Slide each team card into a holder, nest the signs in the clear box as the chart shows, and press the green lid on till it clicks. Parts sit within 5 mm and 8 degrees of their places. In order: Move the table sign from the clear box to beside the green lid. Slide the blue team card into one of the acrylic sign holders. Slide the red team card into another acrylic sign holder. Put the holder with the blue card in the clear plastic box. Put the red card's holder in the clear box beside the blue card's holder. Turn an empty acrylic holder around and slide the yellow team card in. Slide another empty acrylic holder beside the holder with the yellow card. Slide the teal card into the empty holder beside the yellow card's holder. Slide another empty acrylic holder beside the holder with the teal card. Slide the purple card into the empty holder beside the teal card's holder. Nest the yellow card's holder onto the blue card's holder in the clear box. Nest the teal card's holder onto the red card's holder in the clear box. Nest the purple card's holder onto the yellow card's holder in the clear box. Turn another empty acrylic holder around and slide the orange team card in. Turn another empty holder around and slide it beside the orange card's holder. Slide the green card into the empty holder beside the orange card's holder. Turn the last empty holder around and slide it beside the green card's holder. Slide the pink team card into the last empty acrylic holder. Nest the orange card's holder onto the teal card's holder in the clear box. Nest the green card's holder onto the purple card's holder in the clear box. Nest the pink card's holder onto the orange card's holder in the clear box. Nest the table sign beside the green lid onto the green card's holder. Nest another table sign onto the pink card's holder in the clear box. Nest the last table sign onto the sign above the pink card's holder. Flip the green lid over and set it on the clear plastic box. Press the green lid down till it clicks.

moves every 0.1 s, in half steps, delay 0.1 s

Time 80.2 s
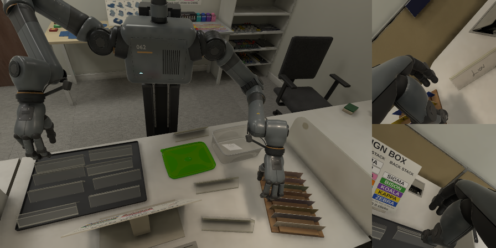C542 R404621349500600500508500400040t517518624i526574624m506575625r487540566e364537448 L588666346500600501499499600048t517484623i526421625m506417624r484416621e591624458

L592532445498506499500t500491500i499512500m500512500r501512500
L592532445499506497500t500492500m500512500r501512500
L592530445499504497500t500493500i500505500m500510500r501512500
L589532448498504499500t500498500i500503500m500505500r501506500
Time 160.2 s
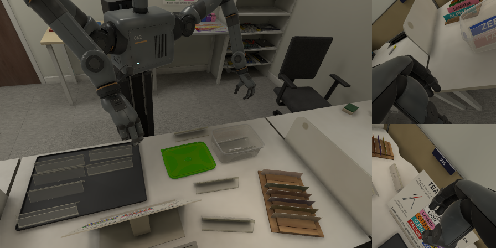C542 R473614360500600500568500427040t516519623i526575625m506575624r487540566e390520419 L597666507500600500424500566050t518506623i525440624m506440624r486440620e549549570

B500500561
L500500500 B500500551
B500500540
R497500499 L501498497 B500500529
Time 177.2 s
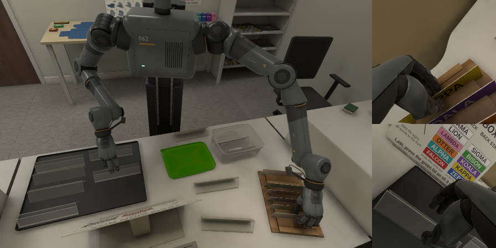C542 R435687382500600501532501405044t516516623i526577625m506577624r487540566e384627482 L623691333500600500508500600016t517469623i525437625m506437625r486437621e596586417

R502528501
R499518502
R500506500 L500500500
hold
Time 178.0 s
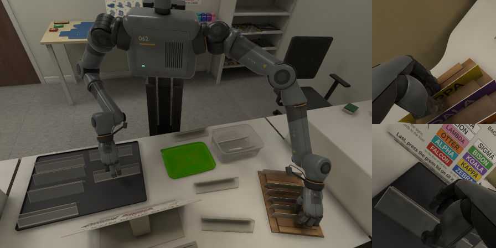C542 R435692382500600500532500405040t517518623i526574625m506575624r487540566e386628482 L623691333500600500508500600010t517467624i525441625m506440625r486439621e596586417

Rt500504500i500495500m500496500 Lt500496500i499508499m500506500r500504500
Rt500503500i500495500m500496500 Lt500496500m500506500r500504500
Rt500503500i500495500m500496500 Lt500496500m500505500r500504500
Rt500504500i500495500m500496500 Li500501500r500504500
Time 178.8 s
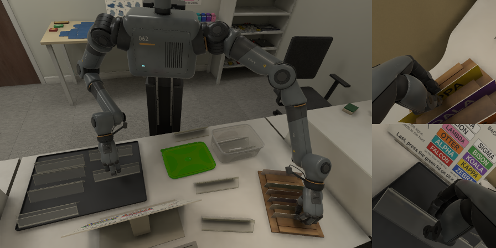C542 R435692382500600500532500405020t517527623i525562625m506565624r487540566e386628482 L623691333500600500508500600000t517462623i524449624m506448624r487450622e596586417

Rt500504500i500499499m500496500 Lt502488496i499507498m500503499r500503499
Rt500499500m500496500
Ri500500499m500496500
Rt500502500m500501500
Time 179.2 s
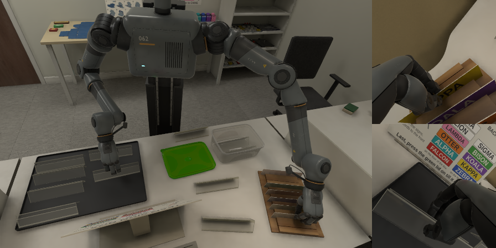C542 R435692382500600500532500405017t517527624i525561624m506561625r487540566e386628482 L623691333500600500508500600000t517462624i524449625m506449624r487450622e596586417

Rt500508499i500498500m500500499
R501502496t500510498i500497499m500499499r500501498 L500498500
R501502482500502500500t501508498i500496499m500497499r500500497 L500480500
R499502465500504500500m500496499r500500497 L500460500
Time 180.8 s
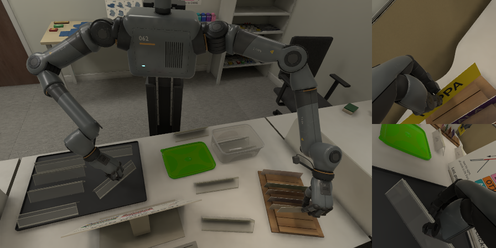C542 R435692372499600500599501488015t520529624i525563625m506558624r487541561e364603435 L623675333500600500508500600000t517462624i524449625m506449625r487452621e600571421

R501506502501422498500
R501506502502424501500
R501506502502424501500
R499506502500424500500 L500500500
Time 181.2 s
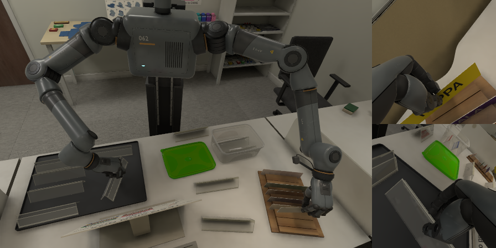C542 R435692372500600500591500542015t519529624i525563625m506558624r487541561e370606424 L623675333500600500508500600000t517462624i524449625m506449625r487452621e600571421

R499506502499422502500
R499506502499424502500
R499506502500424500500
R499506502500424500500t496507498
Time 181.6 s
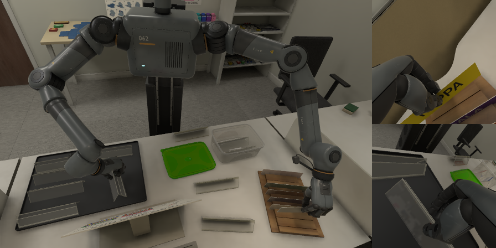C542 R435692372501600500555500583015t519529624i525563625m506558624r487541561e378608414 L623675334500600500508500600000t517462624i524449625m506449625r487452621e600571421

R499506502499424502500
R499506502499422502500
R500506500499422502500e534496464
R500506500499424502500
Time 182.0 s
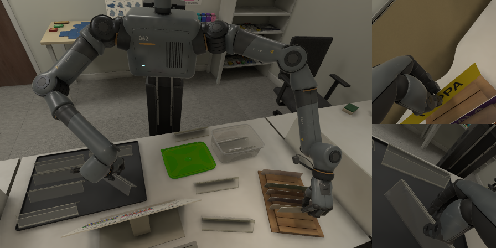C542 R435692372500600500503500600015t518529624i525563625m506558624r487541561e385607406 L623675333500600500508500600000t517462624i524449625m506449625r487452621e600571421

R499506502500426500500
R502506499500430500500
R507506481500454500500
R514506462500482500500
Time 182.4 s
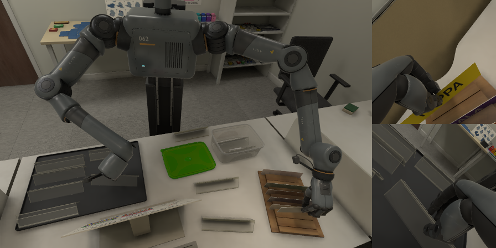C542 R436691371500600500459500591015t517529624i525563625m506559624r487541561e391606401 L623675334500600500508500600000t517462624i524449625m506449625r487452621e600571421

R516506448500494500500 Lt501488496i499508497m500499500
R519506445
R518506447t501506499m500497499
R517506453 Lm500503498r500503498
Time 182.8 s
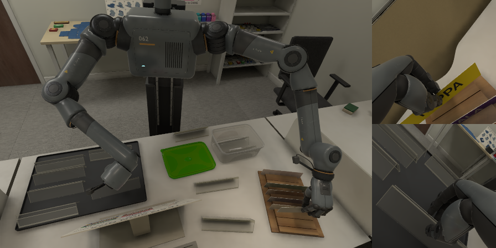C542 R439692359500600501457499590015t514530623i525561625m506560624r487541561e400607396 L623675333500600500508500600000t517462624i524449625m506448625r487452621e600571421

R510506472
R503506488
Rt503506499 Lr500501499
hold
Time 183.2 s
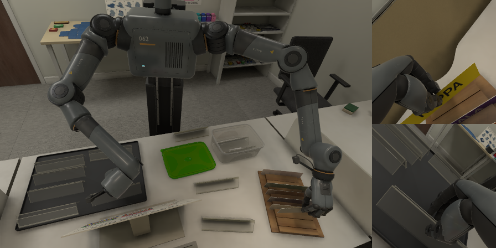C542 R440692356500600501457499590015t514530623i525561625m506560624r487541561e404607394 L623675334500600500508500600000t517462624i524449625m506450624r487452620e600571421

Rt502504499i500497499m500498499 L494500500
R500504500t500502500i500499500m500499500 L466500512504498501500
R500500500t499500500i500501500m500501500 L436498524506496502500
R500478500t500499500i500501500m500502500 L412494535506496502500
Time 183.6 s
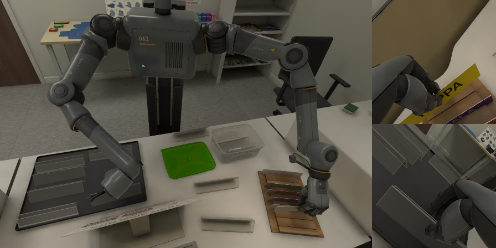C542 R440691355500600501457499590016t514529624i525562625m506561624r487541561e404607394 L616675336500600502506498600000t517462624i524449625m506450624r487452620e602568424

R499456502t500498500i500502500m500503500e480468490 L400494540508496502500
R499442502t501495500i501506500m500506500r500500502e475452485 L394494540508496502500m500501500r500501500
R500446500500508500500t501491500i501511500m500511500r500499504e479470494 L396496541508496502500
R500468500500544500500t502489500i501512500m500512500r500499504 L398500543510496503500
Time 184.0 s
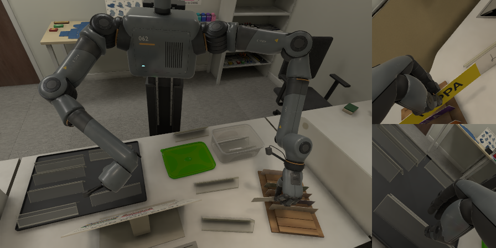C542 R440681355500600500459500591027t515524624i525568625m506568624r487541563e399600393 L594674345499600507503493600000t517462624i524449625m506449624r487451621e605563431

R499490502502584501500t502493500m500509500r500499503 L396498541510496503500
R498500499502604501500r500500502 L394498542510494503500
R498500499502608499500 L394496542508494502500
R500500500501606498500r500500501 L396496541508496502500
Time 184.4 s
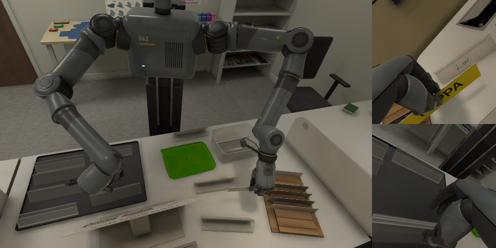C542 R440679355500600500527500596043t517517624i526576625m506576624r487540566e391602398 L572673355497599513499487599000t517462624i524449625m506449624r487451621e605562433

R500500500501606498500e435502551 L396498541510496503500
R500500500501608498500 L395498538510496503500
R498500499501608498500 L392498533508496502500
R498500499501608498500 L391498527508494502500e480514451
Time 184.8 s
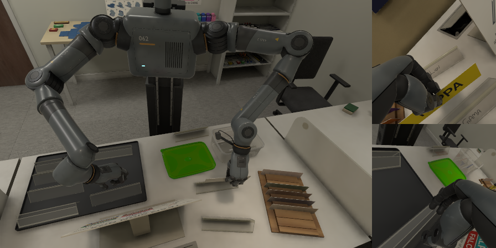C542 R440679355499600500588500548043t517517624i526576625m506576624r487540567e377603410 L549672363495598519496481598000t517462624i524449625m506449624r487451621e604564428

R498500499501608498500 L389500522510494503500
R500502500500604500500 L393500513510496503500
R501502502500598500500e463502571 L397500508508496502500
R501500502499594498500e479534579 L402500503508496502500
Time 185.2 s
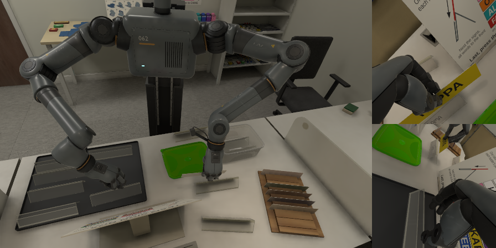C542 R440680355499600502596502474043t517517624i526576625m506576624r487540567e367601425 L526672367493597525493475597000t517462624i524449625m506449624r487451621e596569415

R502498501497592497500 L404502497508496502500
R487498501497574497500 L403502491506496502500e437524434
R460496502497546497500 L396502487506496502500e427522433
R429498502496526499500 L390502479508496502500e419528437
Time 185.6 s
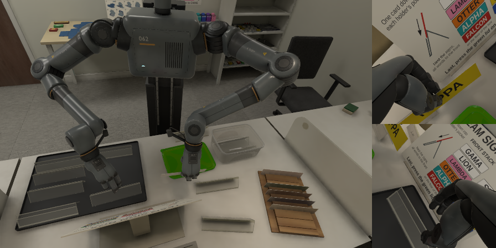C542 R436679356501600500569500428043t517517624i526576625m506576624r487540567e365608440 L505672366491595530490470595000t517462624i524449625m506449624r487451621e583575400

R409498501496518499500 L389504473508496502500e415528444
R402498501496518499500 L392504471508496502500e408522449
R400498502496518499500 L392502469508494502500
R400496502498518499500 L393502467506494502500
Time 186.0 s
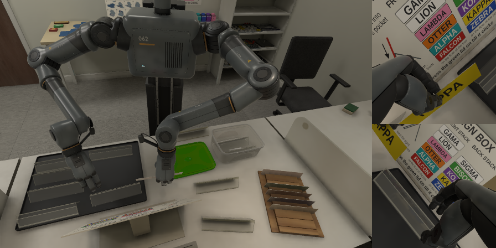C542 R416678356502600497559497419043t517517624i526576625m506576624r487540567e359599449 L481673360489593535487463592000t517462624i524449625m506449624r487451621e563580389

R400496502498520499500 L392504469506496502500
R400496502497520497500 L392506469506496502500e397522483
R402496503497518497500 L395504468505494503500e397520491
R400496502498518499500 L399504469505494503500e397520499
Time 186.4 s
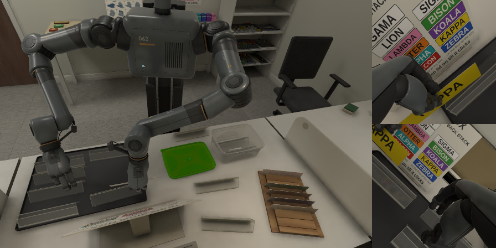C542 R394677356503600495547494412043t517517624i526576625m506576624r487540567e355588454 L457674354487591540484458589000t517462624i524449625m506449624r487451621e541585385

R400498502498520499500 L410504472506496502500e403520507
R406496502496518499500 L435502479e427514510
R418496503498516499500 L472500490499498502500
R442496501498512499500 L495500497
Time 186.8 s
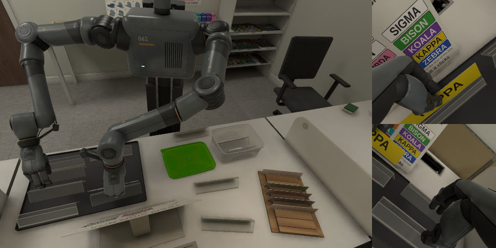C542 R374676357503600493534492406043t517517624i526576625m506576624r487540567e354580455 L443675350485589543483455588000t517462624i524449625m506449624r487451621e525588387

R475498502
R496500501
hold
hold
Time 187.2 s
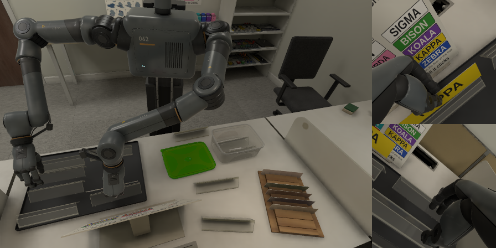C542 R371676357503600492532491406043t517517624i526576625m506576624r487540567e354578455 L443675350485589542483455588000t517462624i524449625m506449624r487451621e526589387

hold
hold
L501500502
L501500502
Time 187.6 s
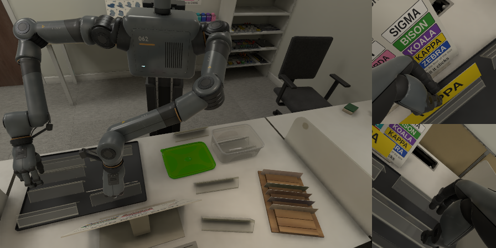C542 R371676357503600492532491406043t517517624i526576625m506576624r487540567e354578455 L443675350485589542483455588000t517462624i524449625m506449624r487451621e526589387

hold
hold
L500504506494498498500
L500510515490498497500
L499514518488498497500
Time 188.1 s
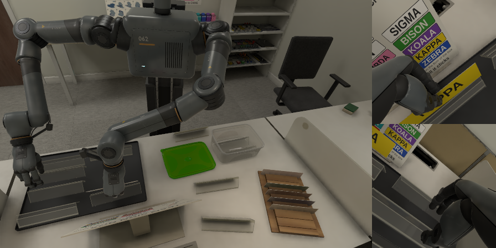C542 R371676357503600492532491406043t517517624i526576625m506576624r487540567e354578455 L443676351485591540482458589000t517462624i524449625m506449624r487451621e526589387

L500514516488496499500
L499516510
L500518500
L501516496
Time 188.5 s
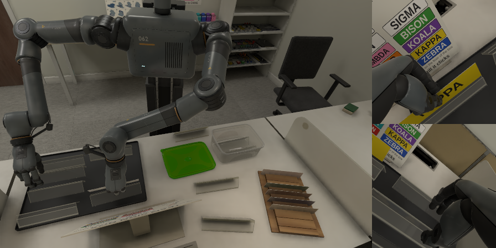C542 R371676357503600492532491406043t517517624i526576625m506576624r487540567e354578455 L443679353485593533480464591000t517462624i524449625m506449624r487451621e526591387

L503514497
L503510497
L501508498
L500508500
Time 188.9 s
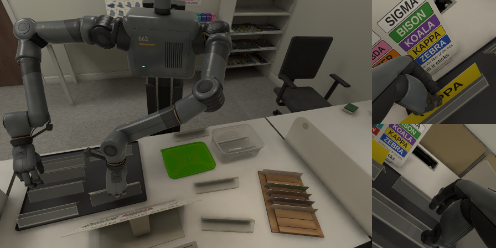C542 R371676357503600492532491406043t517517624i526576625m506576624r487540567e354578455 L443682352485593534480464591000t517462624i524449625m506449624r487451621e526592388

L499508502
L499508504
L498510506
L498510508
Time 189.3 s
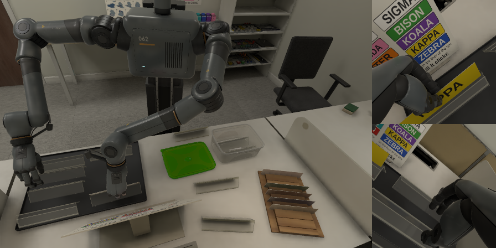C542 R371676357503600492532491406043t517517624i526576625m506576624r487540567e354578455 L443684353485593534480464591000t517462624i524449625m506449624r487451621e525593388

L497508510
L497506512e496494499
L496504514e496496499
L497500510
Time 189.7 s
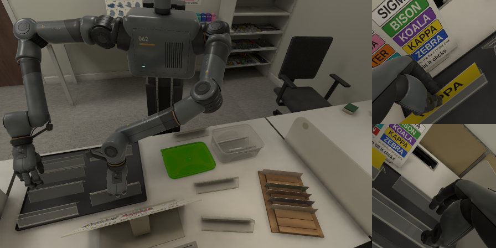C542 R371676357503600492532491406043t517517624i526576625m506576624r487540567e354578455 L442686355485593534480464591000t517462623i524449625m506449624r487451621e524593388

hold
hold
hold
L498504501
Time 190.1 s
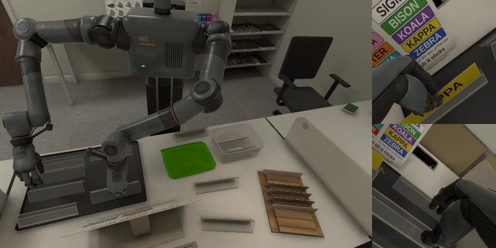C542 R371676357503600492532491406043t517517624i526576625m506576624r487540567e354578455 L442686356485593534480464591000t517462624i524449625m506449624r487451621e525593388

L497510505
hold
hold
Lt502488496i499509496m500501500r500502499
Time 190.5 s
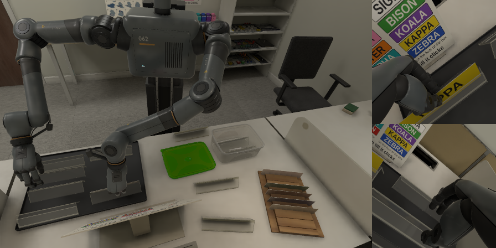C542 R371676357503600492532491406043t517517624i526576625m506576624r487540567e354578455 L442687356485593534480464591000t517462624i524449625m506449624r487451621e524594389

hold
hold
hold
Le510530511
L500502500e517558523
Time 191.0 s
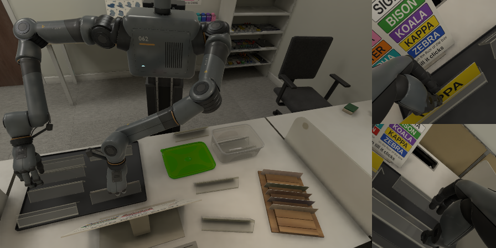C542 R371676357503600492532491406043t517517624i526576625m506576624r487540567e354578455 L442687356485593533480464591000t517462624i524449625m506449625r487451621e525596390

L504504501e517570531
Le511568536
L502502501e503566542
L502502501e496562545
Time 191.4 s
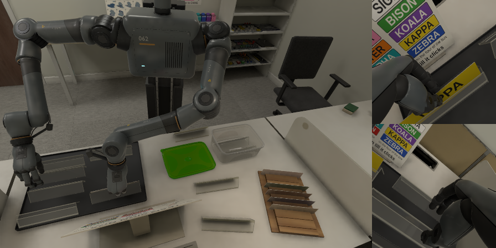C542 R371676357503600492532491406043t517517624i526576625m506576624r487540567e354578455 L441687356484593534480464591000t517462624i524449625m506449625r487451621e527611397

L501504502499500498500e489560549
Le482554551
R502510494 L501502502t501494498i500504498m500500499r500501500e485538540
R506532487500498500500 L502500501t500499500i500500501m500501500r500501500e492518521
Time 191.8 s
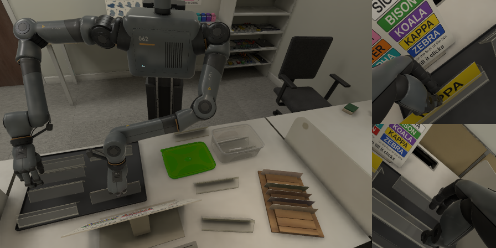C542 R371676357503600492532491406043t517517624i526576625m506576624r487540567e354579454 L442687356485593534479464591000t517462624i524449625m506449625r487451621e524622407

R508548484 Lt500501500i500499500m500499500r500499500
R508552486500498500500 L501498498t500502500i500499500m500498500r500498500
R504548493 L500496500t500502500i500498500m500497500r500497500
R503540497 Lt500503500i500497500m500497500r500497500
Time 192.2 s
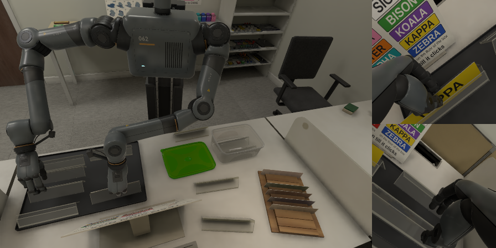C542 R372686354503600492534492406043t517517624i526576625m506576624r487540567e355589451 L442686356485593533479464591000t517464624i524447625m506448624r487450621e524623408

R502528501 L506486500t500507500i501489500m500490500r499488500
R500512500 L517470492t500505500i501491500r499488500
L542464497498502499500t500502500r499492500
L574470509496504499500
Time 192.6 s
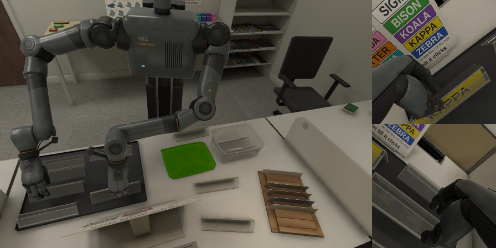C542 R372691354503600492534491406043t517517624i526576625m506576624r487540567e356592450 L444682355485593533480465591015t517470624i525438625m506438624r486438621e529623407

L598474520494506498500e602516515
L605474524494506498500e608510520
R502500501 L607476526497506497500e607504526
L605478524497506497500e601500533
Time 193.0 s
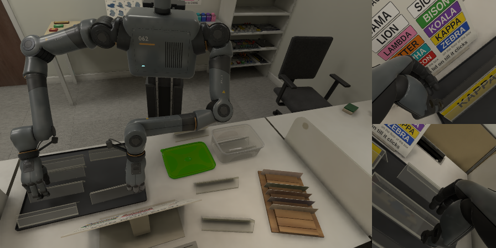C542 R372691354503600492534491406043t517517624i526576625m506576624r487540567e356592450 L465676359487595529483469594016t517469624i525437625m506437624r486437621e552626412

L606482522495506497500e599494539
L608490522495506497500e598486545
L610494521495506497500e594480550
L611498519494506498500e593472556
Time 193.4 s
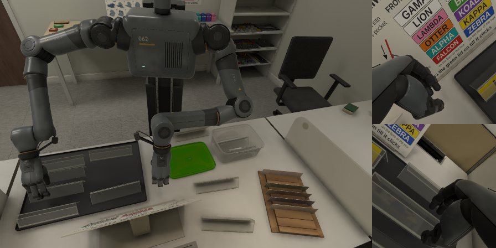C542 R372691354503600492534491406043t517517624i526576625m506576624r487540567e356592450 L488673363490596525486474595016t517469624i525437625m506437624r486437621e573623421

L609500519496506499500e588466559
L609498519497504497500e583458561
L606498520495504497500e577450562
L606500520494506498500
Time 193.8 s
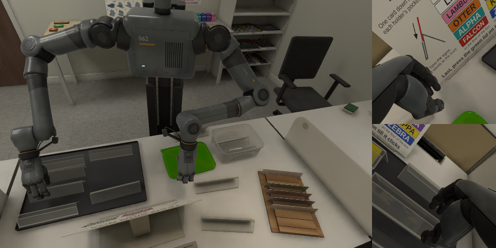C542 R372691354503600492534491406043t517517624i526576625m506576624r487540567e356592450 L512673367492597522489478597016t517469624i525437625m506437624r486437621e591614435

L609500519494506498500
L609498519494506498500
L609498519495506497500
L609498519495504497500
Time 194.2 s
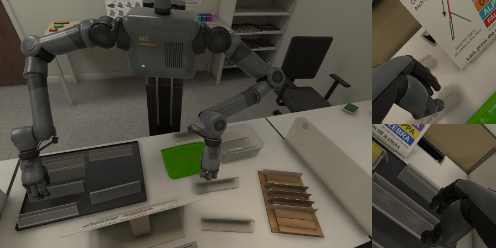C542 R372691354503600492534491406043t517517624i526576625m506576624r487540567e356592450 L536673371494598517494482598016t517469624i525437625m506437624r486437621e604598449

L607498518494504498500e533404546
L609498517494506498500e525398538
L609498517494506498500
L607498518494504498500
